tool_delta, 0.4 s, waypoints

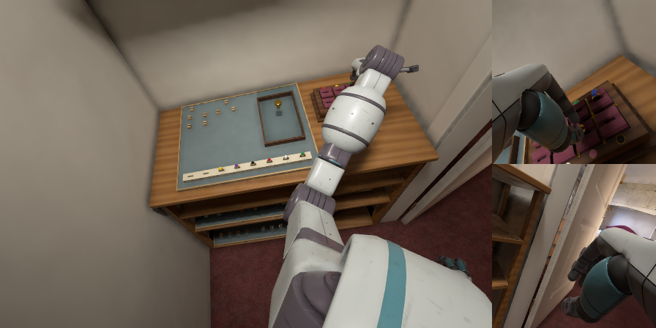R 462 980 150, 18 82 54, 57 -53 62, 30, tips 21 33 154, 30 83 155, 6 83 154. L 296 712 736, -2 100 10, 6 10 -99, 0, tips 22 -45 153, 24 -72 155, 9 -56 78. Base. Camera 1604, -15 83 53, 98 18 0

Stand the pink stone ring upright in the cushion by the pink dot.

R500500500t500500500i500500500m500500500 L500500501500504503500t501493498i501507498m500500500 B500500500
